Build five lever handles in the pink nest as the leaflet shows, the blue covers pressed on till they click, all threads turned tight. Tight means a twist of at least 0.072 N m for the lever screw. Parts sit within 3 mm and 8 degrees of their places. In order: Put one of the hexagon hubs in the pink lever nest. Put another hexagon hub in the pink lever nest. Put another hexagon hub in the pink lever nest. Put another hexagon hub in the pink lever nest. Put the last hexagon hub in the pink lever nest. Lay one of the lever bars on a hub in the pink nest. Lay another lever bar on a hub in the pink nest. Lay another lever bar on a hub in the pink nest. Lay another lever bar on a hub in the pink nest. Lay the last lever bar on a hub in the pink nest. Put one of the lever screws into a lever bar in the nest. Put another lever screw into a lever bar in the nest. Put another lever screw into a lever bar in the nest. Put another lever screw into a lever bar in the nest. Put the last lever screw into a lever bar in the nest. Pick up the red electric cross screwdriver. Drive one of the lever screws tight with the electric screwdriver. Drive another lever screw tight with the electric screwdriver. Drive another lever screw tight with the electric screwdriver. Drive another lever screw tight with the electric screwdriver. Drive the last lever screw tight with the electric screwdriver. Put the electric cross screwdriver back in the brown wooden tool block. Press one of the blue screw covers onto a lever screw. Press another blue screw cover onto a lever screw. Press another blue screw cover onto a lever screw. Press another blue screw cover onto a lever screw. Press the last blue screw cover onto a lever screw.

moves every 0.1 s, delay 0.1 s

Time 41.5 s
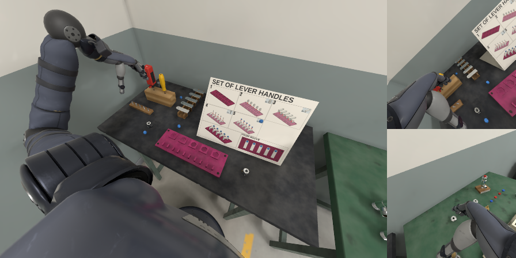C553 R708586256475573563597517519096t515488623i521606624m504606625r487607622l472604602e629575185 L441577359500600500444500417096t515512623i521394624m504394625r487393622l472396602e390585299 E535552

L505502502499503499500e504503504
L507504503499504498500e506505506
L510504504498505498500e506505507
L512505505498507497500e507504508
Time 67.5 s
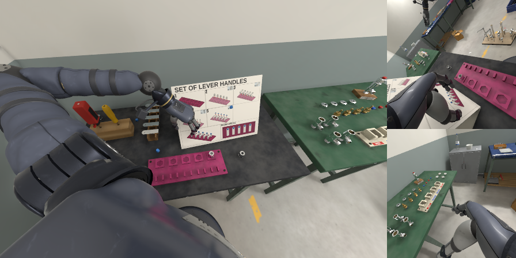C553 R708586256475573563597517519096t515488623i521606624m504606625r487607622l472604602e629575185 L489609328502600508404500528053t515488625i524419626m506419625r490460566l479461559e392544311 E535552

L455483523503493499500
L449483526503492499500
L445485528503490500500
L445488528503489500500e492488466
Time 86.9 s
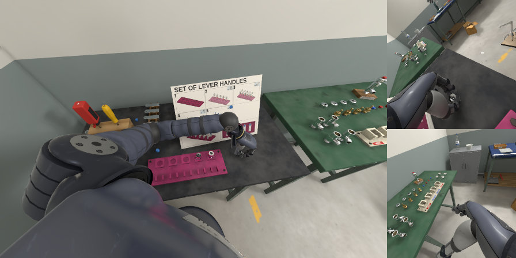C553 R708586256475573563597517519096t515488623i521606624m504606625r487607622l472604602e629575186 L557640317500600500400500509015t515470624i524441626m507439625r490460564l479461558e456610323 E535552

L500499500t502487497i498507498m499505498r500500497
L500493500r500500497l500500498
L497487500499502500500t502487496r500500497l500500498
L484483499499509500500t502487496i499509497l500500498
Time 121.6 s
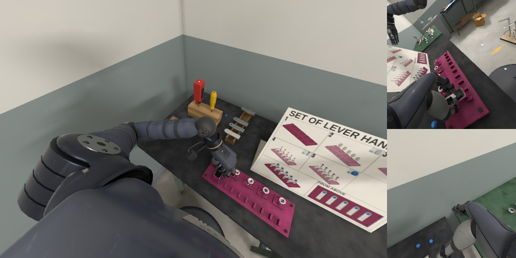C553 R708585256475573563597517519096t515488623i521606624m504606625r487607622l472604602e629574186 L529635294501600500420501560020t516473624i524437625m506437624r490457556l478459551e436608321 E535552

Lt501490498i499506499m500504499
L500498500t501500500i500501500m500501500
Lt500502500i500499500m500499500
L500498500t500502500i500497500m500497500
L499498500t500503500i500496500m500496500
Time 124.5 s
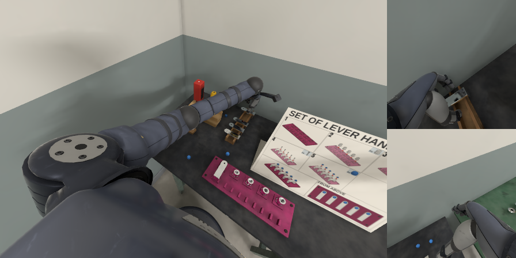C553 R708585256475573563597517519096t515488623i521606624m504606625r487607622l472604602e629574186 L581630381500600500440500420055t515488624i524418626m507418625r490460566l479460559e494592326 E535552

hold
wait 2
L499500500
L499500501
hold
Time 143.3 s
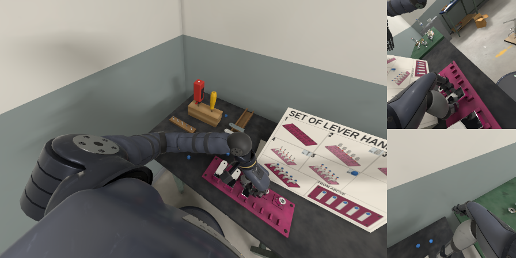C553 R708586256475573563597517519096t515488623i521606624m504606625r487607622l472604602e629574186 L553635277501600500421501561020t515471624i523435625m506436626r490457556l478458551e465617315 E535552

hold
Lt500490498i499505499m500506498
Lt499500500i500501500m500501500
L500498500t500501500i500499500m500499500
Lt500502500i500497500m500497500
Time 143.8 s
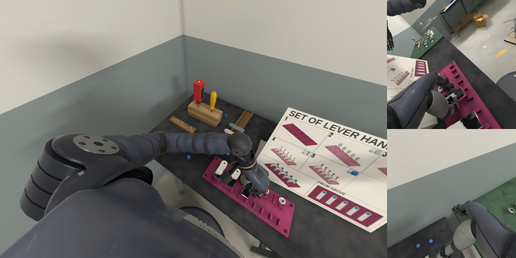C553 R708586256475573563597517519096t515488623i521606624m504606625r487607622l472604602e629575186 L553635277501600500421501561023t515473625i523435625m506435626r490457556l478458551e465617315 E535552

L499498500t500503500i500496500m500496500
L499497500t500507500i500492500m500491500r500501502l500501501
L500493500t500515500i500485500m500485500r500503503l500502505
L500488501500499500500t500513500i500488500m500487499r500502506l500501504
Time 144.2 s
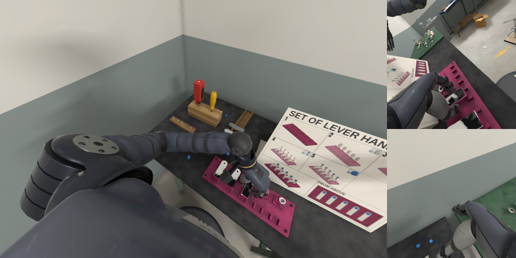C553 R708586256475573563597517519096t515488623i521606624m504606625r487607622l472604602e629574186 L553634277501600500421501561035t515478625i523428625m506428626r490458557l478459551e466617316 E535552

L499484508500492500500r500501504l501502504
L498483518500485500500l501501504
L497485535500477500500r500500502l501501504
L498488550500471500500r500500502
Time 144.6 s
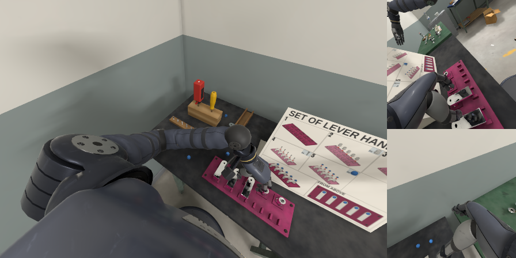C553 R708586257475573563597517519096t515488623i521606624m504606625r487607622l472604602e629575186 L552627282501600500412501548056t515489625i523418625m506417625r490460561l479461557e465615318 E535552

L499492558500468500500r500500502
L500496561500468501500r500500502
L503499560500468501500r500500502
L505501559501467500500r500500502
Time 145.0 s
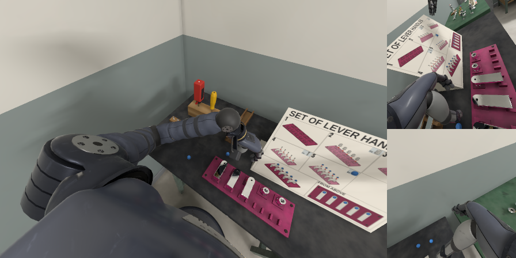C553 R708585256475573563597517519096t515488623i521606624m504606625r487607622l472604602e629574186 L552624307500600499400500503056t515489625i523418625m506417625r490460564l479461559e459613320 E535552

L507502556501467500500
L508503553501467501500
L510504551501467501500
L510506548501468500500
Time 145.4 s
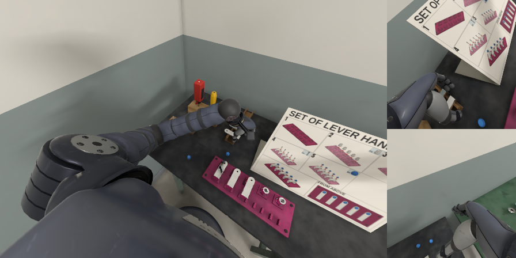C553 R708585257475573563597517519096t515488623i521606624m504606625r487607622l472604602e629575186 L555625331500600500411500455056t515489625i523418625m506417625r490460566l479461559e460612321 E535552

L509508543501471500500
L508510538501475500500
L506509527501483500500
L504507516501491500500
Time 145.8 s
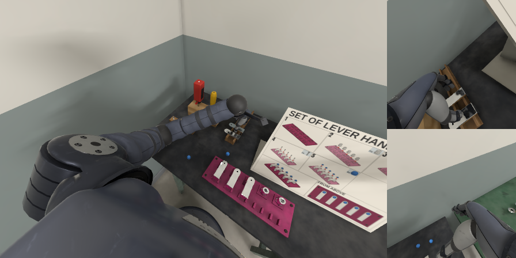C553 R708586256475573563597517519096t515488623i521606624m504606625r487607622l472604602e629574186 L558628349500600500436500423056t515489625i523418625m506417625r490460566l479461559e468612320 E535552

L502504507
L501502501500499500500
hold
L500500500
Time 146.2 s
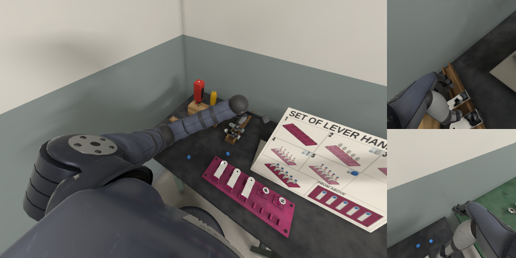C553 R708586256475573563597517519096t515488623i521606624m504606625r487607622l472604602e629574186 L559630352500600500440500420056t515489625i523418625m506417625r490460566l479461559e470612320 E535552

hold
hold
hold
L500499500
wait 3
L500502500t500495500i500505500m500505500
L500505500
L499508500500501500500i500505500m500505500
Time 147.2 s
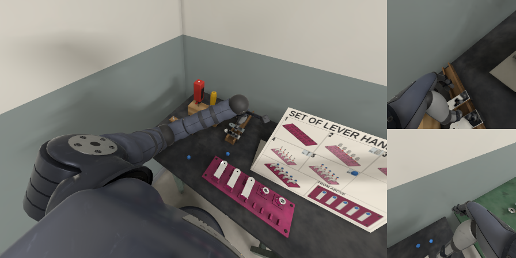C553 R708586257475573563597517519096t515488623i521606624m504606625r487607622l472604602e629575186 L559630352500600500440500420055t515489625i523419625m506418625r490460566l479461559e470612320 E535552

L499510499t500496500i500505500m500505500
L499512499t500496500i500505500m500505500
L500511500t500496500i500505500m500505500
L500509500t500495500i500505500m500505500
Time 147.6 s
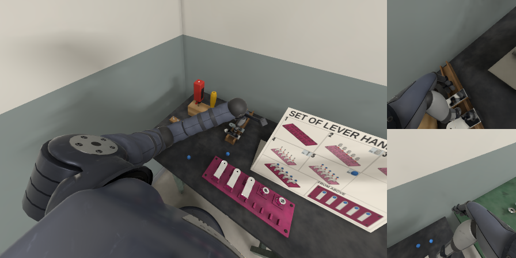C553 R708586257475573563597517519096t515488623i521606624m504606625r487607622l472604602e629574186 L559634352500600500439500421042t515483625i523426625m506425625r490460566l479461559e469613319 E535552

L500506500t500495500i500505500m500505500
Lt500495500i500505500m500505500
Lt500495500i500505500m500505500
Lt500494500i500505500m500505500
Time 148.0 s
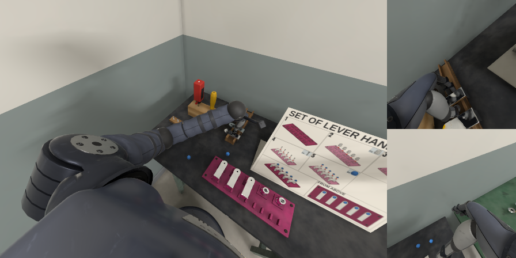C553 R708586257475573563597517519096t515488623i521606624m504606625r487607622l472604602e629575186 L559637352500600500439500421030t515477625i523432626m506431625r490460566l479461559e468614318 E535552

Lt500494500i500506500m500505500
Lt500497500i501500500m500505500
Lt500494498i500503499m500502499
Lt501485495i499507497m500505497r500500498l500499498
Lt502478493i498511497m500508496r500500497l501500497
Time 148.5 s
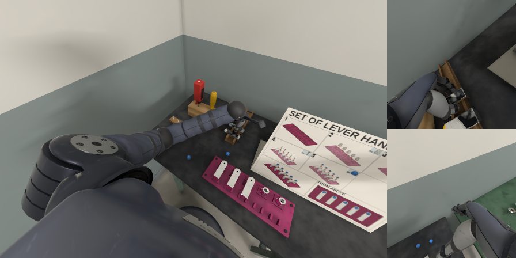C553 R708586256475573563597517519096t515488623i521606624m504606625r487607622l472604602e629575186 L559637352500600500439500420023t515474625i524435626m506436626r490460566l479461559e468614318 E535552

Lt502478493i498511497m500510496l501500497
Lr500500497l501500497
L500499500i499511496m499510496r500500497
L500494500l500500498
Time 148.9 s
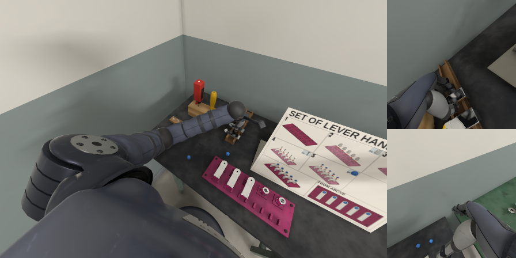C553 R708586256475573563597517519096t515488623i521606624m504606625r487607622l472604602e629574186 L559637352500600500439500420020t515472624i523436626m507436625r491460562l479461556e468614318 E535552

L500488499500501500500r500500497l500500498
L499481496500505500500
L497478490500510500500
L494478475500517501500r499499498l500499499
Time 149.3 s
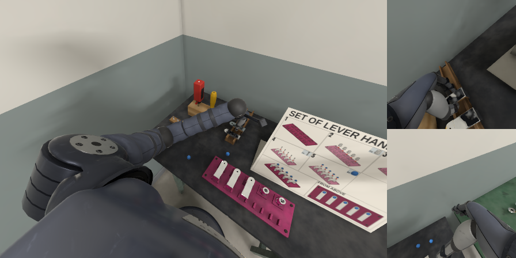C553 R708586256475573563597517519096t515488623i521606624m504606625r487607622l472604602e629574186 L559633351500600500437500422020t515472624i524436625m506436625r491460559l479461553e468613319 E535552

L491480458499523501500
L491482447498525502500
L493484443498525503500r500499499l500499499
L498486442498525503500
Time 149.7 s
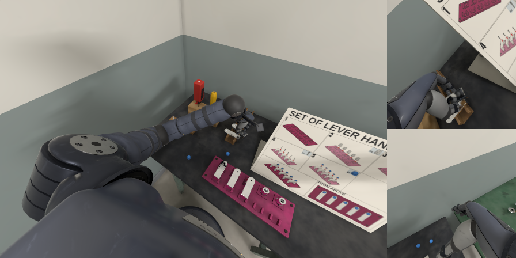C553 R708585256475573563597517519096t515488623i521606624m504606625r487607622l472604602e629574186 L556624335498600499417498445020t515472624i524437625m506436625r490459557l479460552e465612321 E535552

L502488441498526503500
L506491440499528503500r500499499l500499499
L509494440499529503500
L512498441499530503500
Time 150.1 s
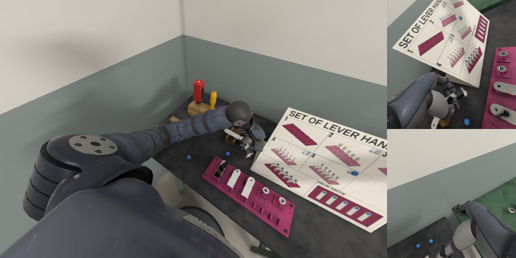C553 R708586257475573563597517519096t515488623i521606624m504606625r487607622l472604602e629574186 L556619310494600500402494481020t515472624i524437625m506436625r490458557l478459551e469612320 E535552

L514502441499532503500e528491499
L515509443499532503500e527488501
L514515446500531502500e526494495
L511519453500526501500
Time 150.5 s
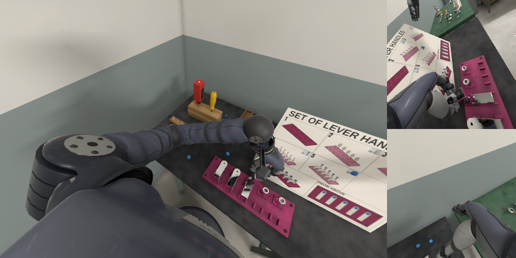C553 R708586257475573563597517519096t515488623i521606624m504606625r487607622l472604602e629575186 L562620286489599504404489527020t515472624i524437625m506436625r490458556l478458551e481609319 E535552

L508519462499521500500
L505516475499513500500
L502511485500507500500
L500505494
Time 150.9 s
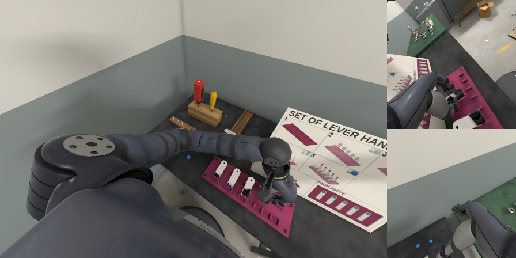C553 R708586257475573563597517519096t515488623i521606624m504606625r487607622l472604602e629575186 L566628269489599507418487555020t515472624i524437625m506436625r490458556l478458551e488610315 E535552

hold
L499499500499500499500
hold
L500500500
